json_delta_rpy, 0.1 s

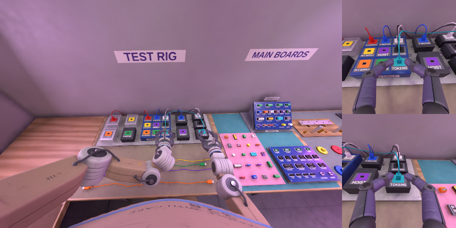R 461 -204 911, 93 1 -36, 1 -100 0, 24, tips 0 -20 146, 0 20 147. L 463 35 912, 87 3 -49, 3 -100 0, 24, tips 0 21 146, 0 -20 147. Base. Head 0 48. Camera 93 -1 1483, 67 0 -75, 0 -100 0

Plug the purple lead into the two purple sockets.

{"right": {"grip": 0.18}}
